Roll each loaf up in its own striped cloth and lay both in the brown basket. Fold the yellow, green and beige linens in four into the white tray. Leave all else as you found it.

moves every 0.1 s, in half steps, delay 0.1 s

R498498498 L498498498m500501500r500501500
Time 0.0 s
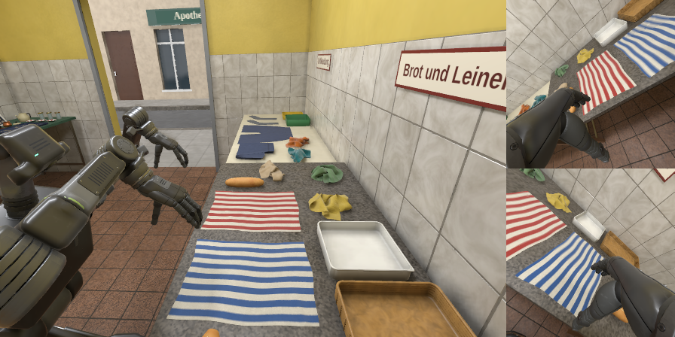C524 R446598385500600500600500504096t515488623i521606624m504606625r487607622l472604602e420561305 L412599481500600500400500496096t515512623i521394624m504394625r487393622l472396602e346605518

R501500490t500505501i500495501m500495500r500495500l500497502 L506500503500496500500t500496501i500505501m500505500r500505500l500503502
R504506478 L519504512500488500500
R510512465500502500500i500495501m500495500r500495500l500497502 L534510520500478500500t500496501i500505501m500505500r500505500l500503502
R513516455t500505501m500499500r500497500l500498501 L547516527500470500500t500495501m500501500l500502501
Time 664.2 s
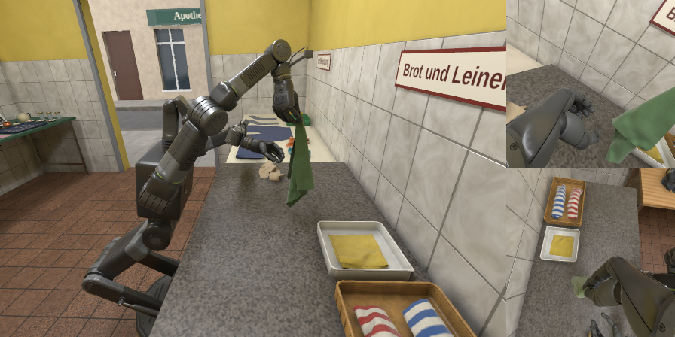C524 R538550463549580535469553421000t515542624i522550626m506550626r487547621l472549609e464540437 L523602499556546431422500437034t515478624i521428626m504429626r488428621l472426609e476596592

L475496451502476500500
L475494451502478500500
L475494451500478500500
L477496453500478500500e529474405
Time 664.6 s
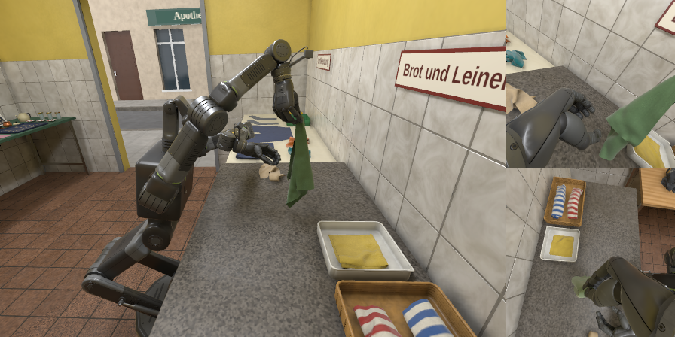C524 R538550462549580535469553421000t515542624i522550626m506550626r487547621l472549609e464540437 L518601489566547442434500425034t515478624i521428626m504429626r488428621l472426609e486591571

L482496462502482500500e514462425
L485496474502488500500e501454454
L491498489500494500500e498474480
Le498492496
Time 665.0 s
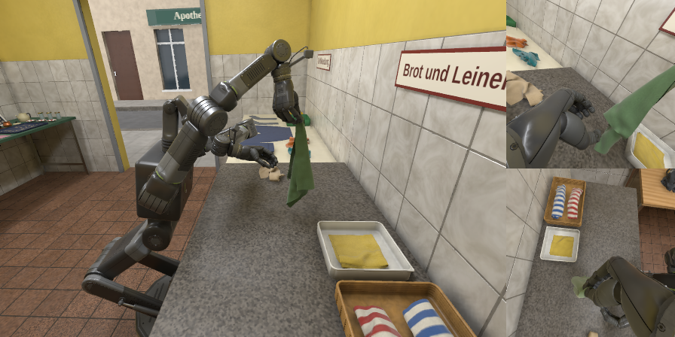C524 R538550462549580535469553421000t515542624i522550626m506550626r487547621l472549609e464540437 L516601483572547449442501419034t515478624i521428626m504429626r488428621l472426609e488583560

hold
hold
hold
hold
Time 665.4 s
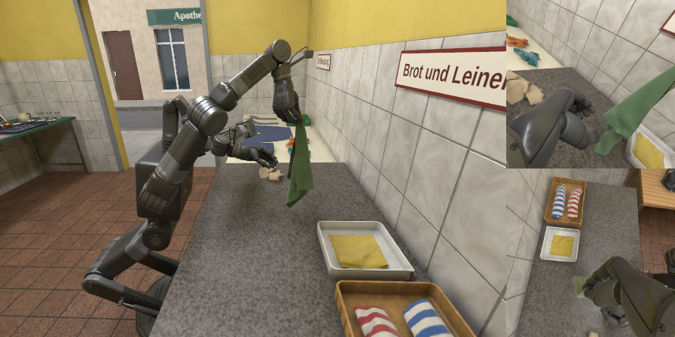C524 R538550462548580535469553421000t515542624i522550626m506550626r487547621l472549609e464540437 L516601484572547449442501419034t515478624i521428626m504429626r488428621l472426609e488583560

hold
hold
hold
R496498498494500499500
R494498495486498498500
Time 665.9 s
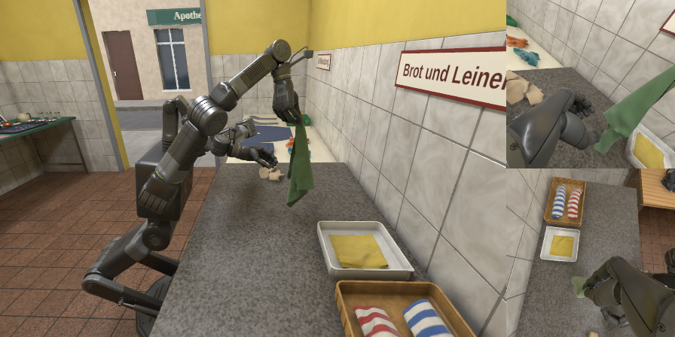C524 R538550462549580535469553421000t515542624i522550626m506550626r487547621l472549609e463540437 L516601483572547448441500419034t515478624i521428626m504429626r488428621l472426609e488583560

R492496495480496500500e491496525
R492496495476496499500e489496529
R492496495474496499500e491498525 L496496502
R493498493474494499500e494496515
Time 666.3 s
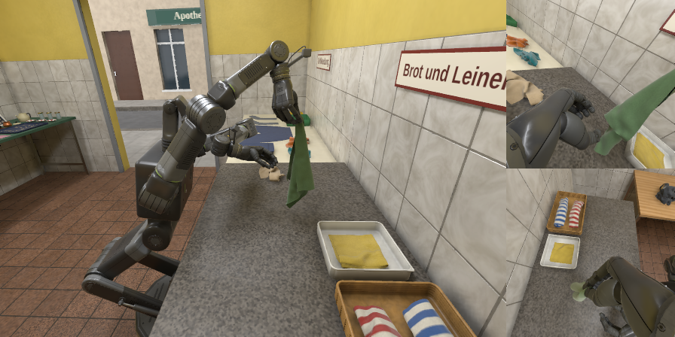C524 R537550461548584523472540413000t515542624i522550625m506550626r487547621l472549609e461539442 L516601484572547449441500419034t515478624i521428626m504429626r488428621l472426609e488583560

R493498493474494501500e494498513
R493498493472496501500e495498511
R493498493472496499500e495498510
R493498493474494499500e493498505
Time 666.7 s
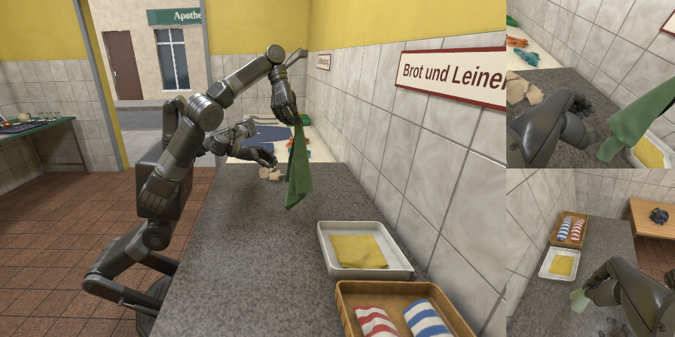C524 R536550459547588508475522406000t515542624i522549625m506550626r487547621l472549609e459538444 L515600484572547448441501419034t515478624i521428626m504429626r488428621l472426609e488583560

R493498493474494499500e494498503
R493496493474496499500e494496501
R492498495474496499500e496496500
R493500493474494499500e496496498
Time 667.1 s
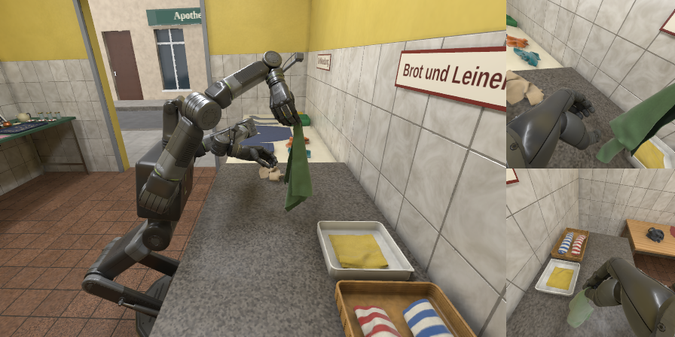C524 R535550457548587493479503402000t514542624i522549625m506550626r487547621l472549609e458537444 L516600484572547449441500419034t515478624i521428626m504429626r488428621l472426609e488583560

R493500493472494499500e496498498
R493498493472496501500e496498498
R493498493474496499500e496496498
R493500493476494499500e494496495
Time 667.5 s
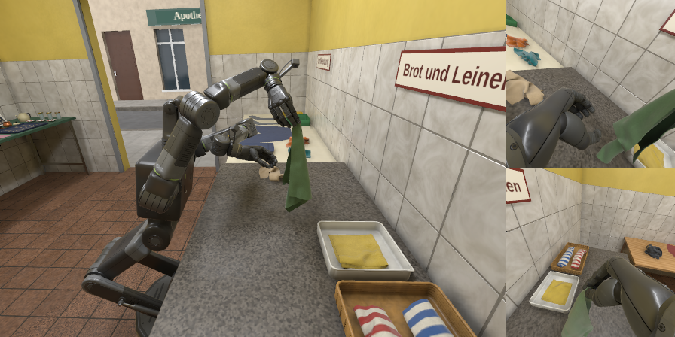C524 R534550455548584477483483403000t514542624i522549625m506550626r487547621l472549609e456536443 L516600484572547448441501419034t515478624i521428626m504429626r488428621l472426609e488583560

R493500493476494499500e494498497
R493498493478496500500e496496498
R494498495482498500500e498498498
R494498495488498501500
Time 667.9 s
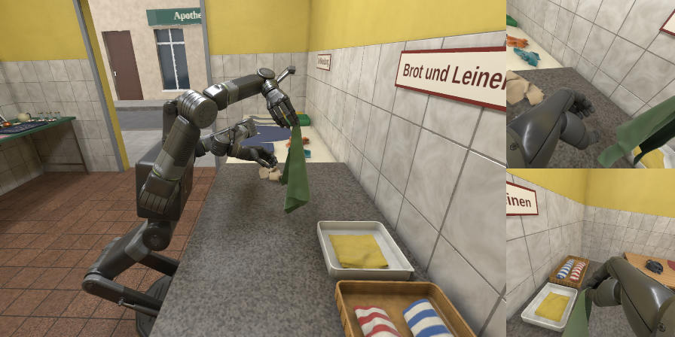C524 R533550453550579465486467406000t514542624i521548625m506550626r487547621l472549609e455535442 L515600484572547448441500419034t515478624i521428626m504429626r488428621l472426609e488583560

R496500498
R498498498498500500500
hold
hold
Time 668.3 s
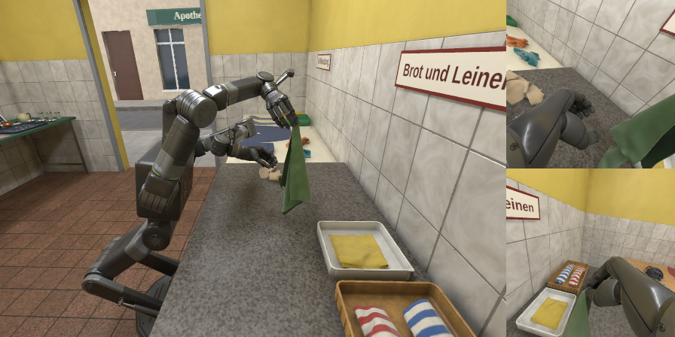C524 R533550453550578462487463408000t514542624i521548625m506550626r487547621l472549609e455535442 L515601484572547448441500419034t515478624i521428626m504429626r488428621l472426609e488583560

hold
hold
R496498502
R496498504
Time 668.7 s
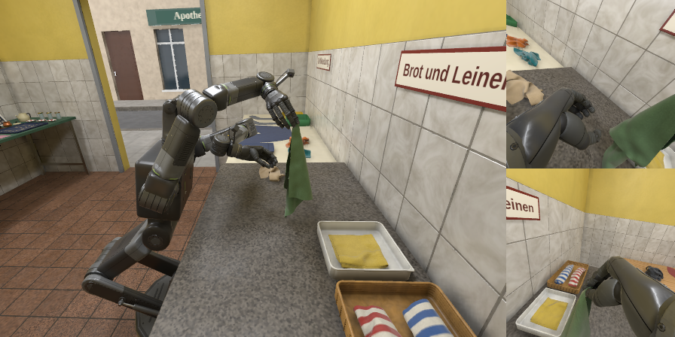C524 R533550453550578462487463408000t514542624i521548625m506550626r487547621l472549609e455535442 L515601484572547448441500419034t515478624i521428626m504429626r488428621l472426609e488583560

hold
hold
hold
hold
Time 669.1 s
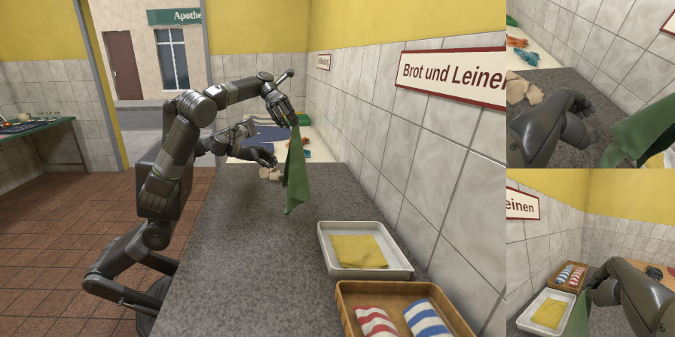C524 R533550453550578462487464408000t514542624i521548625m506550626r487547621l472549609e455535443 L515601484572547448441500419034t515478624i521428626m504429626r488428621l472426609e488583560

hold
hold
hold
hold
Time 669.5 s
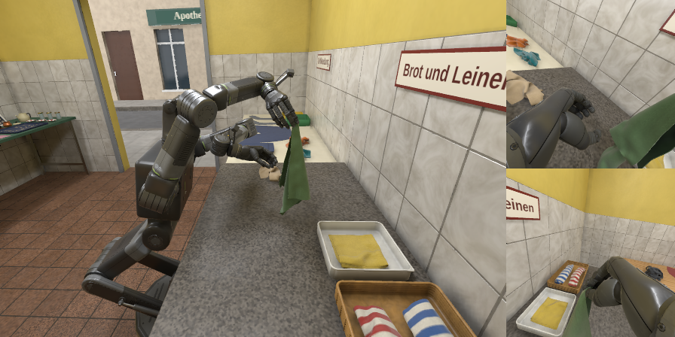C524 R533550453550578462487464408000t514542624i521548625m506550626r487547621l472549609e455535443 L515601484572547448441500419034t515478624i521428626m504429626r488428621l472426609e488583560

hold
hold
hold
hold
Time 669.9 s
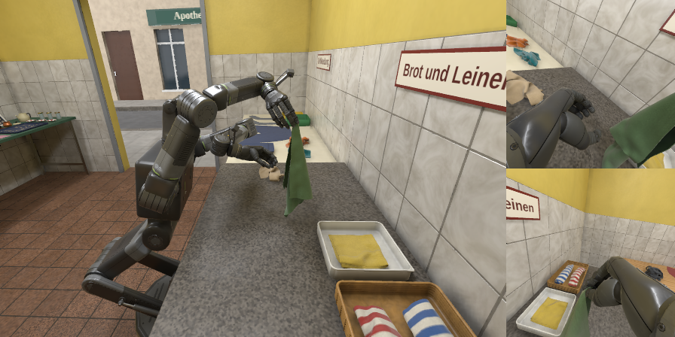C524 R533550453550578462487464408000t514542624i521548625m506550626r487547621l472549609e455535443 L515601484572547448441500419034t515478624i521428626m504429626r488428621l472426609e488583560

hold
hold
hold
hold
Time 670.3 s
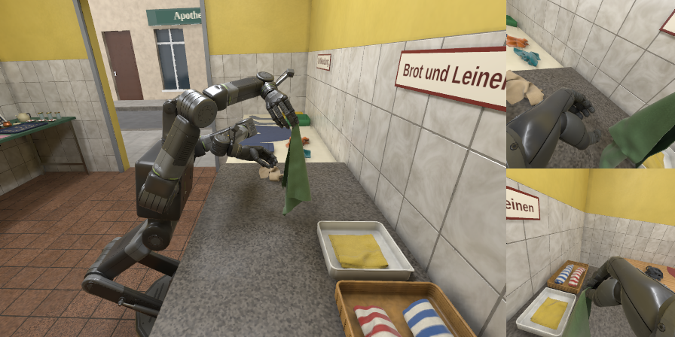C524 R533550453550578462487464408000t514542624i521548625m506550626r487547621l472549609e455535443 L515601484572547448441500419034t515478624i521428626m504429626r488428621l472426609e488583560

hold
hold
hold
hold
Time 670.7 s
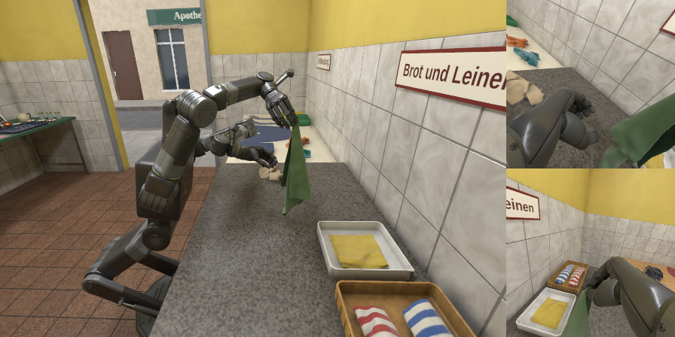C524 R533550453550578462487464408000t514542624i521548625m506550626r487547621l472549609e455535443 L515601484572547448441500419034t515478624i521428626m504429626r488428621l472426609e488583560

hold
hold
hold
hold
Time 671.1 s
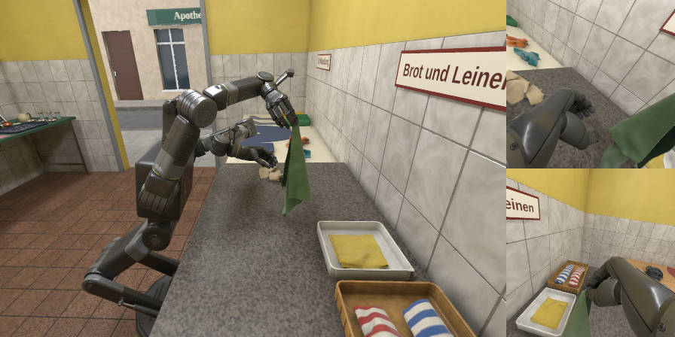C524 R533550453550578462487464408000t514542624i521548625m506550626r487547621l472549609e455535443 L515601484572547448441500419034t515478624i521428626m504429626r488428621l472426609e488583560

hold
hold
hold
hold
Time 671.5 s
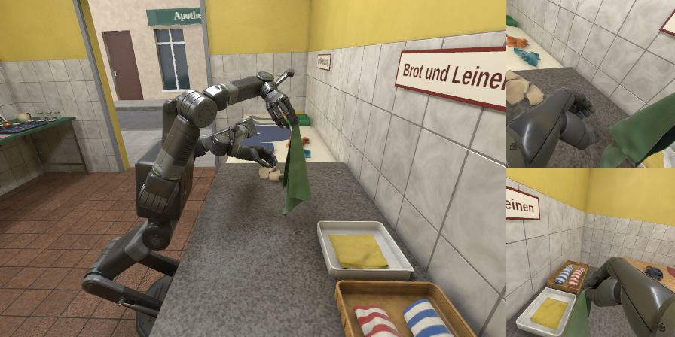C524 R533550453550578462487464408000t514542624i521548625m506550626r487547621l472549609e455535443 L515601484572547448441500419034t515478624i521428626m504429626r488428621l472426609e488583560

hold
hold
hold
hold
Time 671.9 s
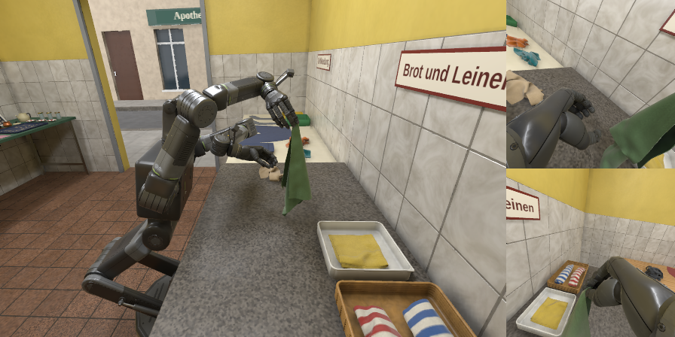C524 R533550453550578462487464408000t514542624i521548625m506550626r487547621l472549609e455535443 L515601484572547448441500419034t515478624i521428626m504429626r488428621l472426609e488583560

hold
hold
hold
hold
hold
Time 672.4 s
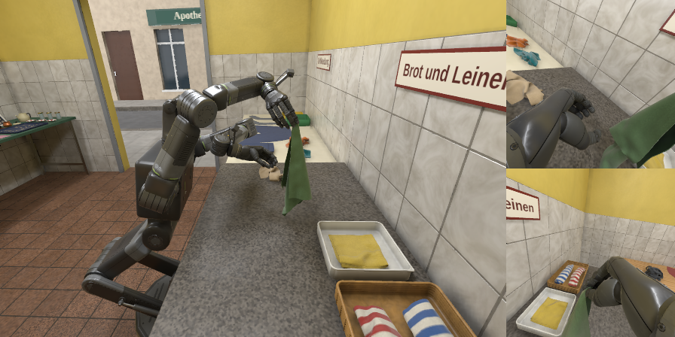C524 R533550453550578462487464408000t514542624i521548625m506550626r487547621l472549609e455535443 L515601484572547448441500419034t515478624i521428626m504429626r488428621l472426609e488583560

hold
hold
R494498497500498500500 L497498512502504502500
R488498497502498500500 L497498526504508502500
R484500496504498500500 L495496542506512503500
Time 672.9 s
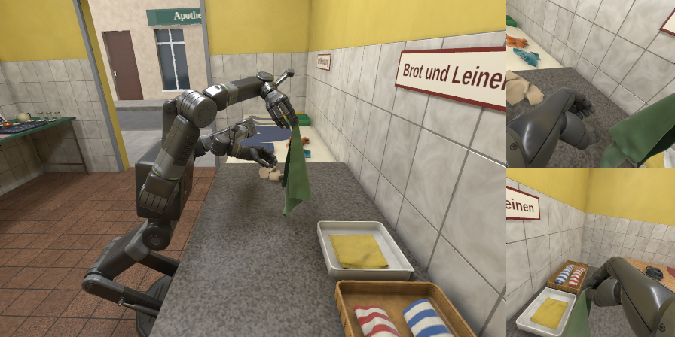C524 R533550453550578463488464408000t514542624i521548625m506550626r487547621l472549609e454534442 L515601485570548448440500420034t515478624i521428626m504429626r488428621l472426609e487583564

R482502498504496502500 L494496552508516505500
R482504496504496502500 L496496556510518505500e466510589
R482506496504496502500 L496498554510518505500e460510590
R484506496504498504500 L496496554508518505500e452510587
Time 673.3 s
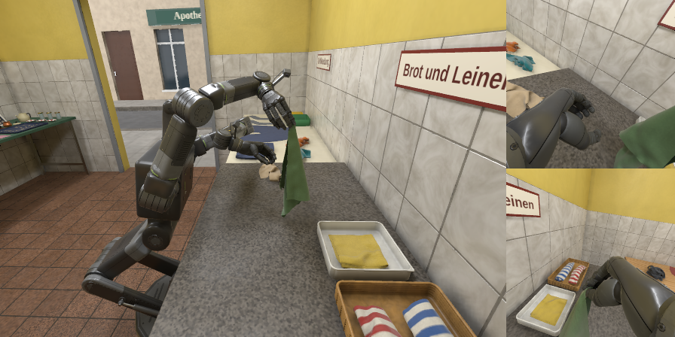C524 R530551452550580466490466406000t514542624i521548625m506550626r487547621l472549609e452533438 L515601496562553443431503428034t515478624i521428626m504429626r488428621l472426609e480585582

R486506496506498505500 L496498554507518507500
R490508497506496503500 L498498554510518505500
R492506497504496502500 L498494554510518505500
R494508497504496502500 L496496554510518503500
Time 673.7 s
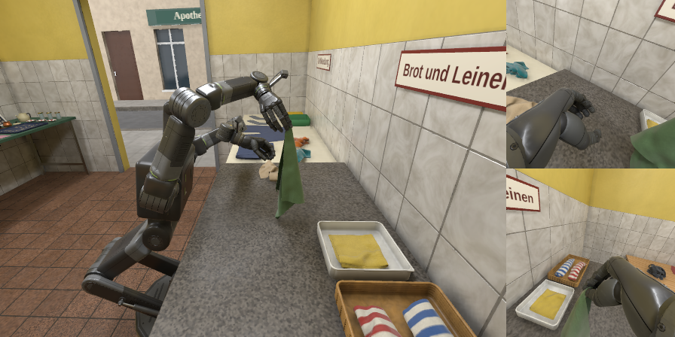C524 R527553452549582470493469405000t514542624i522549625m506550626r487547621l472549609e451533435 L514601508552559439422504438034t515478624i521428626m504429626r488428621l472426609e468589599

R498508498504496502500 L498498554510516501500
R500510498504494502500 L500500554510516501500e429520563
R500512500502494502500e509502487 L500502554510516501500
R500512502502494502500e516506486 L500504556510518499500
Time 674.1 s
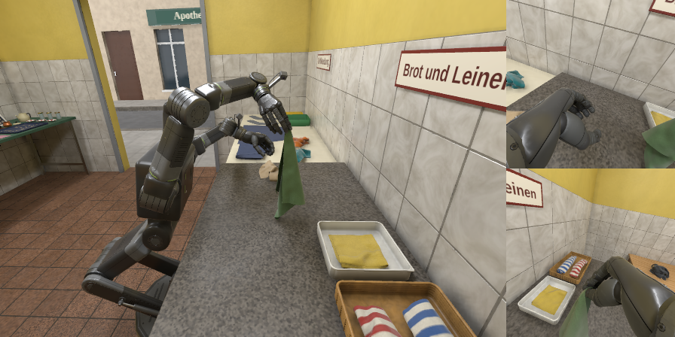C524 R527556453548584474497471404000t514542624i522549625m506550626r487547621l472549609e452533432 L513601520543565437415507449034t515478624i521428626m504429626r488428621l472426609e453594612

R502512504502494504500e517508488 L500506556510518499500
R501514506 L502506557512516501500
R501514506502496502500 L502506555512516501500
R503516508504494502500 L500506552510518499500
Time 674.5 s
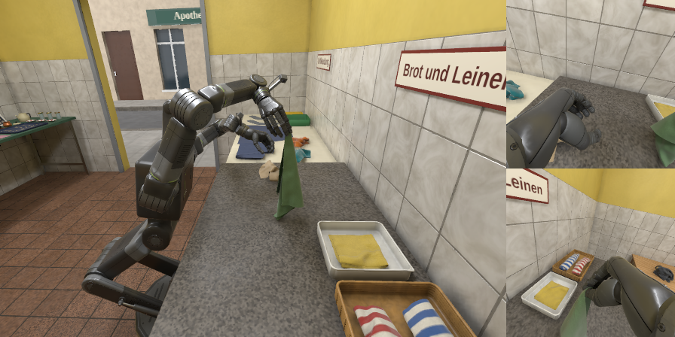C524 R528559454547585476501472404000t514543624i522549625m506550626r487547621l472549609e455534431 L514603532535570437409510460034t515478624i521428626m504429626r488428621l472426609e439598620

R503516510504494502500 L501506548510518499500
R503518510502494502500 L501506544512516499500
R505520511502492502500 L502506540510516499500
R509522513502486504500 L500506538510514497500
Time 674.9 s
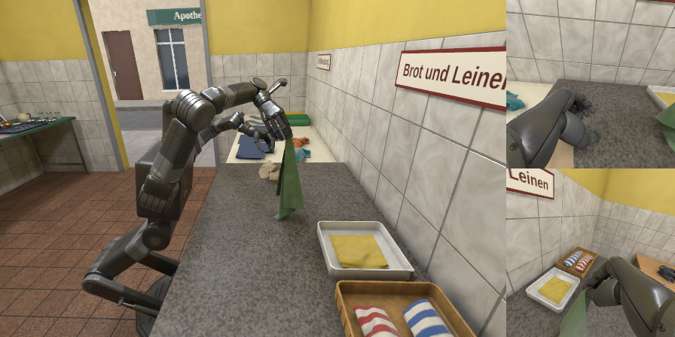C524 R529563457547586480506474404000t514543624i522549625m506550626r487547621l472549609e456535430 L514605543527574439404513473034t515478624i521428626m504429626r488428621l472426609e429601623

R510524517499480506500 L500508536508512497500
R514526524499476506500 L500508532508510497500
R517528530499474506500 L500508532508510497500
R522530535499474506500 L501508530508510497500
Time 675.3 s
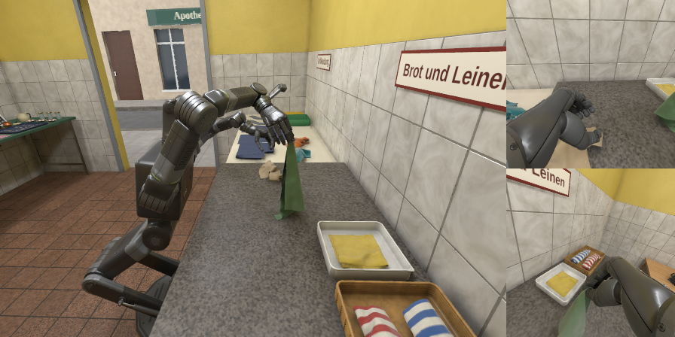C524 R532569462546588486521474406000t514543624i522549625m506550626r487547621l472549609e459536429 L514607551523578441403516483034t515478624i521428626m504429626r488428621l472426609e423603624

R524532539499474506500 L501508528508510497500
R526532539499474506500 L499506524508510497500
R526534539499474506500 L500506522508510497500
R524534537497474506500e528522503 L500506518506510497500
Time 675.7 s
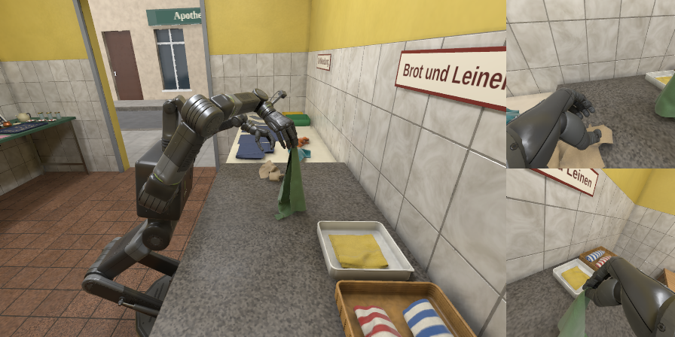C524 R538576471543590494540475412000t514543624i522549625m506550626r487547621l472549609e464540431 L514609557521581445402519491034t515478624i521428626m504429626r488428621l472426609e419603624

R522534535498474504500e534526498 L500504514506508497500
R521534530498474504500e531524495 L499502510506506499500
R521534528498474502500 L499502508504504498500
R519536530496474500500 L499504508504502498500
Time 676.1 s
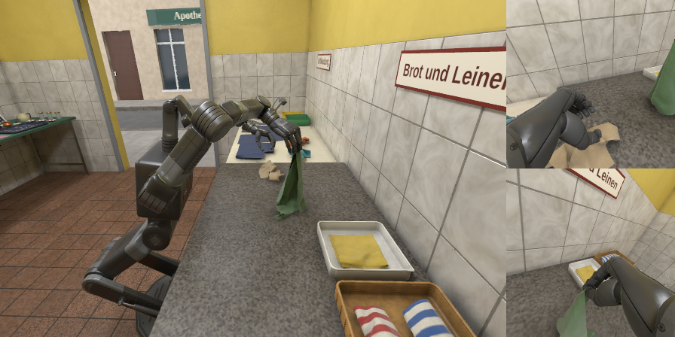C524 R543584479540591500557475422000t514543624i522549625m506550626r487547621l472549609e470545430 L514611561519583447402521498034t515478624i521428626m504429626r488428621l472426609e418603625

R519534530496476500500 L501502510504502498500
R519536530496476500500 L499502508
R519536528496476500500 L499502506502502498500
R519536528496474500500t506533482 L500502504502504498500
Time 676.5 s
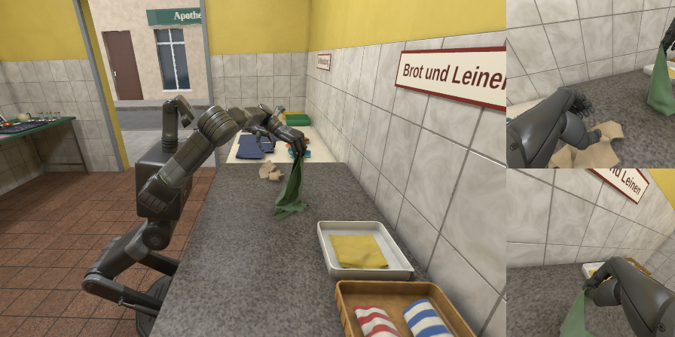C524 R547592486540592504570472434000t514543624i522548625m506551626r487547621l472549609e474548431 L515612563519584448402522499034t515478624i521428626m504429626r488428621l472426609e417604625

R519536528496474500500 L500500504504504498500
R519536526496476500500 L500500504
R519538526496476500500 L500500504502502498500
R517534524496478500500 L500500502502502500500
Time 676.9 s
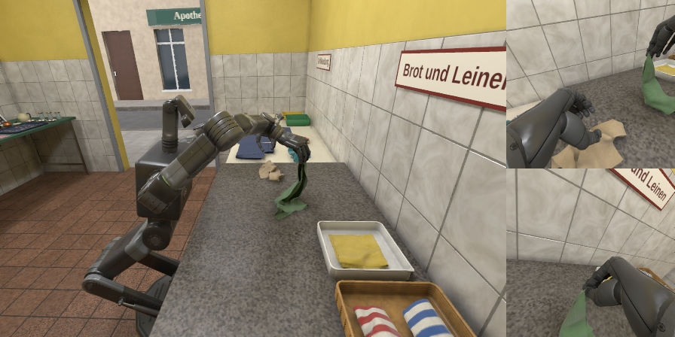C524 R552601493539592508581470449000t513543624i522548625m506551627r487547621l472549609e478553431 L515613565518584450403522502034t515478624i521428626m504429626r488428621l472426609e417604625

R514530522496480500500 L500498500504502500500
R510522517498484500500 L498496498502502498500
R507516511500488500500i497480490
R502506504500494500500
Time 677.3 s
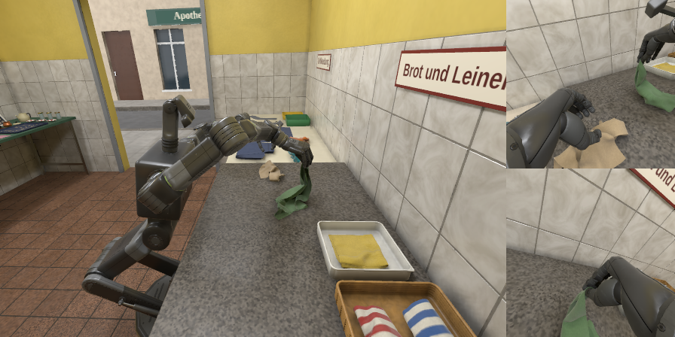C524 R555607498537592511587470461000t513544624i522548625m506552627r487547621l472549609e480556432 L516613565518585451403523504034t515478624i521428626m504429626r488428621l472426609e417604625

hold
R498498498
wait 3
L500498496
R498496496
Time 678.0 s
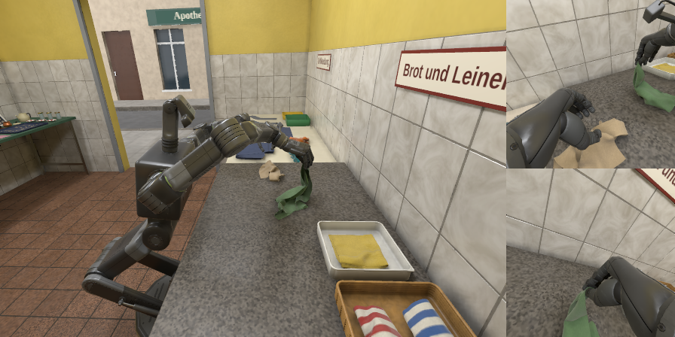C524 R555608498537592511588470462000t513544624i521548625m506552627r487547621l472549609e481556432 L516613565518585451403523504034t515478624i521428626m504429626r488428621l472426609e417604625

hold
hold
hold
R498498496504494500500 L497496488502494500500t500504500i500496500m500496500r500496500l500496500
R498498496510488501500 L497498475502488500500
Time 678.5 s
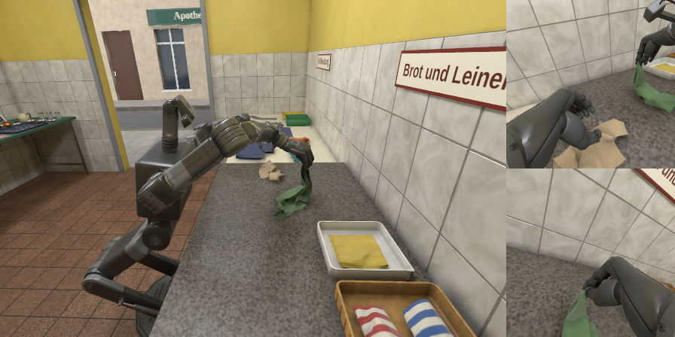C524 R555608498537592512588470463000t513544624i521548625m506552627r487547621l472549609e481556431 L516613565518585451403523503034t515478624i521428626m504428626r488428621l472426609e418604625

R499498492516482504500 L496498459502482500500r500497500
R499498492520478504500 L497500453502478500500
R501498492522476504500 L497500451502476498500
R500498496522474504500 L498500449500474498500
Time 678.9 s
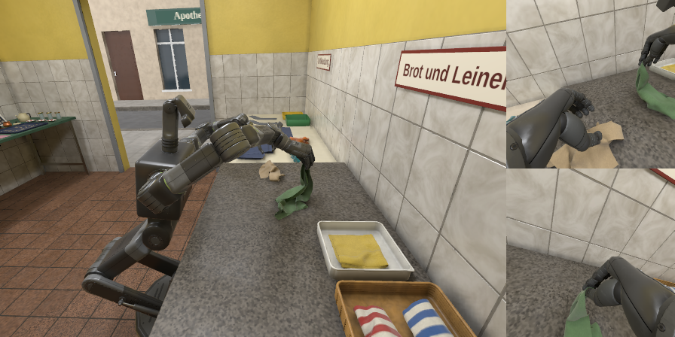C524 R556608498532591527593476472000t513543624i521548625m506552627r487547621l472549609e482559419 L516614557525586455403523490042t515481624i521424626m504425626r488424622l472422609e423603624

R498500496522474504500 L496500449500474500500
R499498494522474502500 L497502451500474500500e558488486
R501500492522476502500e501528452 L498502449500474498500e564484481
R501500494524476505500 L498502449502474498500
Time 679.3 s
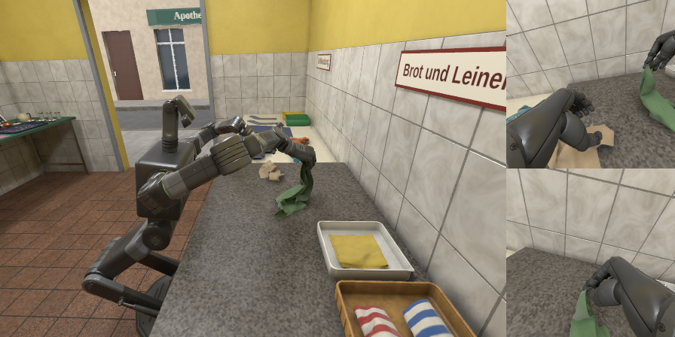C524 R556608498522586546597482487000t512543624i521547625m506552627r487547621l472549609e482565408 L516614547534586461407524472042t515482624i521424626m504425626r488424622l472422609e435601621

R500498496524476505500 L498502449502474500500
R501498494522476504500 L499502450500474500500
R501500494515480506500 L499502450502474500500
R500498496511484505500 L500504448504474500500
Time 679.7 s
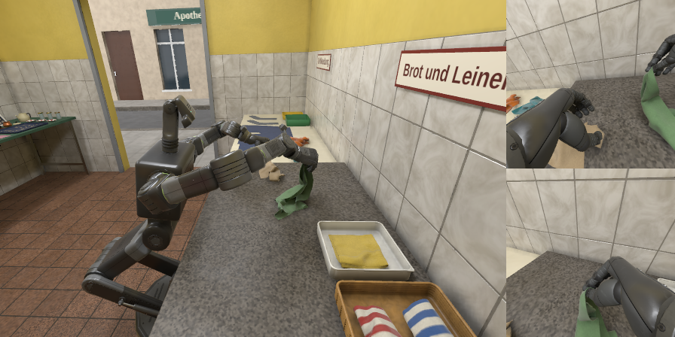C524 R556608498509578562599487502000t512543624i521547625m506552627r487547621l472549609e483573401 L516615537541586469414524455042t515482624i521424626m504425626r488424622l472422609e454597612

R500498498511484505500 L500504448504474500500
R500498496511486505500 L502504448502474500500e581472424
R500500496511486507500 L502504448502474500500e571464419
R498498498509486507500 L504504448504474500500e562454412
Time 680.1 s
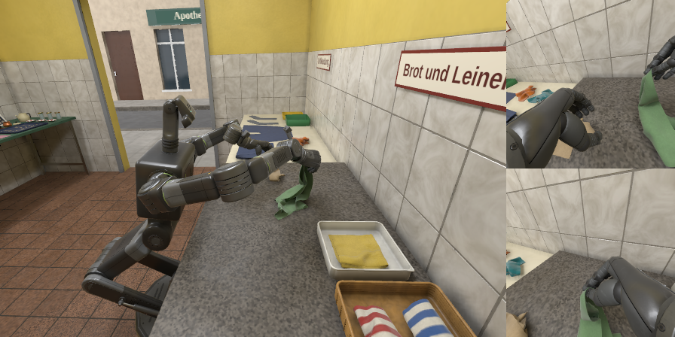C524 R556608498499573568599491511000t512543624i521547625m506553627r487547621l472549609e485579398 L517617526546586479425525439042t515482624i521424626m504425626r488424622l472422609e472591596

R500500498510486505500 L504506448504474500500e554456409
R500496498511486505500 L504506448504474498500e542446412
R500500498509486507500 L504508448504474500500e530436407
R500500498509486507500 L505508450502474500500e517430403
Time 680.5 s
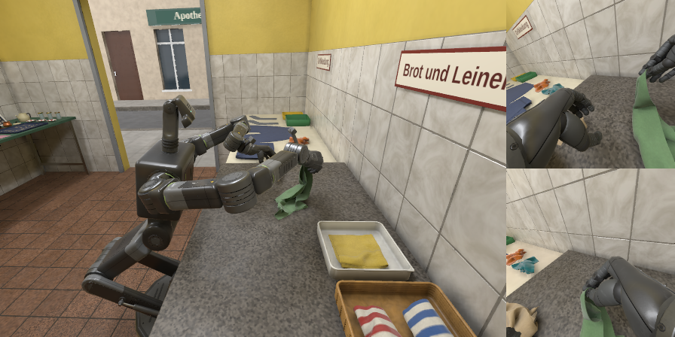C524 R556608498488567573598494521000t512543624i521547624m506553627r487547621l472549609e487587397 L519619516549587491438527427042t515482624i521424626m504425626r488424622l472422609e481580576

R498498500511486505500 L505506450502474500500e510438407
R500502500511486505500 L505508452502474500500e509456402
R500496500510486505500 L507508453502474498500e505464404
R500498502508488505500 L505510452502476498500e502474406
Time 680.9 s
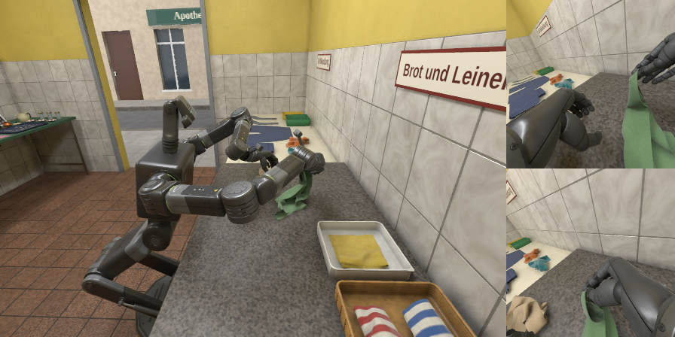C524 R556608497477561576595497531000t512544624i521547624m506553627r487547621l472549609e489594398 L521620506550587502453529416042t515482624i521424626m504425626r488424622l472422609e483569556

R498500502506492505500 L505512452502478500500e503490414
R498498502504494502500 L507512454502480502500e501496422
R498498502502496502500 L507516456502482502500e500504426
R498496502502496502500 L507516456502482502500e500510428
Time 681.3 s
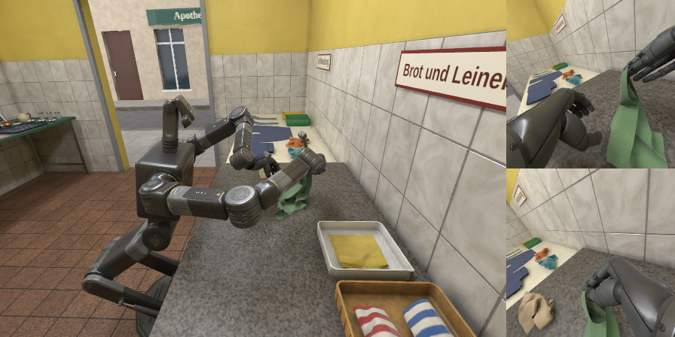C524 R556608497471558576593498537000t512544624i521547624m506553627r487547621l472549609e490597400 L523624496548587512467530410042t515482624i521424626m504425626r488424622l472422609e483567538

L507520456502482502500e498514427
R498500502500496502500 L507522458502484502500e493512433
L508520463500484500500e493516437
R500498504502496500500 L508518467500486500500e492518441
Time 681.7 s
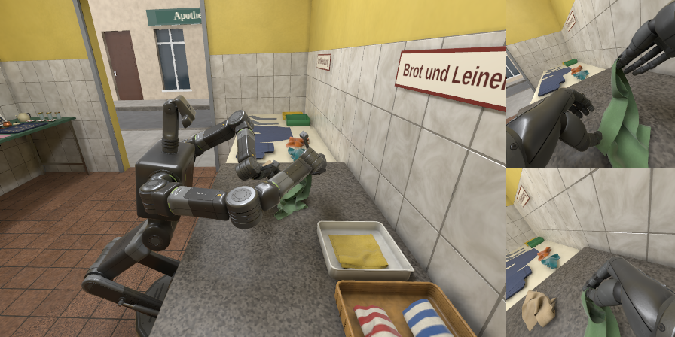C524 R556608497468557576592500539000t512544624i521547624m506553627r487547621l472549609e491598401 L524628486545587519479531407042t515482624i521424626m504425626r488424622l472422609e482570523

L505514474500488500500e493516455
R498498504500498500500 L502510482500492500500e495514469
hold
hold
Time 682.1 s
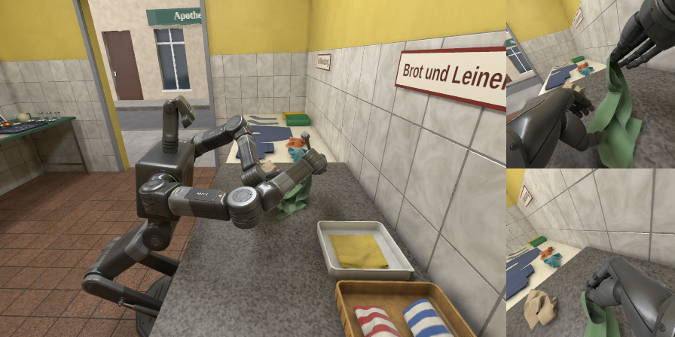C524 R556608497466556576591499541000t512544624i521547624m506553627r487547621l472549609e491599402 L526632481543587523486531406042t515482624i521424626m504425626r488424622l472422609e481572516

R498498502 L498498502500500500500
hold
hold
hold
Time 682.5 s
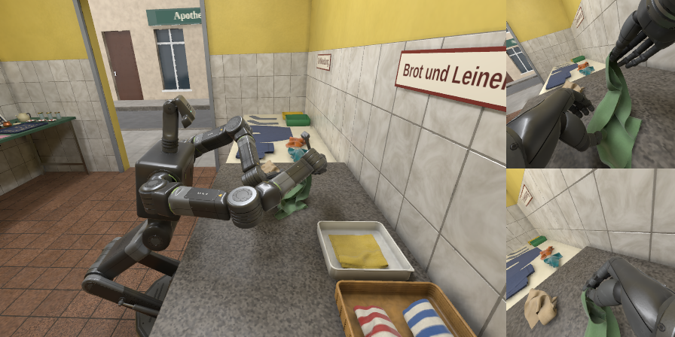C524 R556608497466556576591500541000t512544624i521547624m506553627r487547621l472549609e491599402 L526632481543587523486532406042t515482624i521424626m504425626r488424622l472422609e481573516

hold
R498496504 L499496506
R495496506 L499498508
R495498506
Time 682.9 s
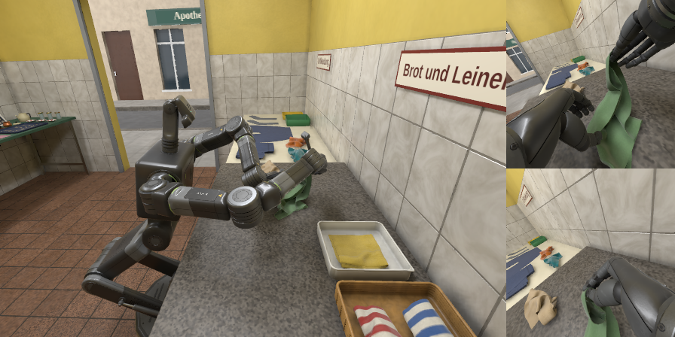C524 R556608498466556576591500541000t512544624i521547624m506553627r487547621l472549609e491599402 L526631482543587523486532406042t515482624i521424626m504425626r488424622l472422609e481572517

hold
R498498502
hold
Lt500504501i500496500m500496500r500496500l500496500
L499504506502502500500t500507501i500493500m500493500r500493500l501494500
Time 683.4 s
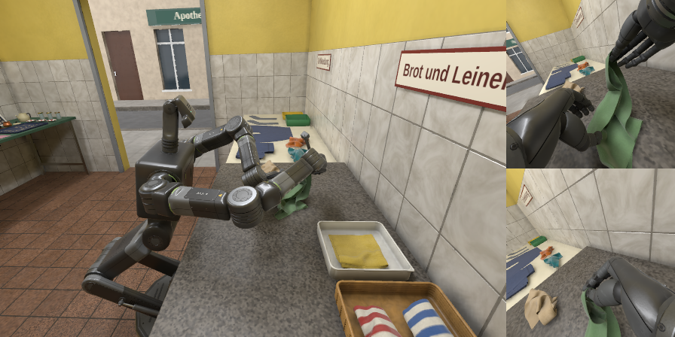C524 R556608498466556576591500541000t512544624i521547624m506553627r487547621l472549609e491599402 L526632482543587523486532406044t515482624i521424626m504424626r488423622l472421610e481573517

L503510510502504500500t500506500l500494500
L505518513504504502500e511518509
L503522512504504502500e515526510
L501524510504506502500e513524507
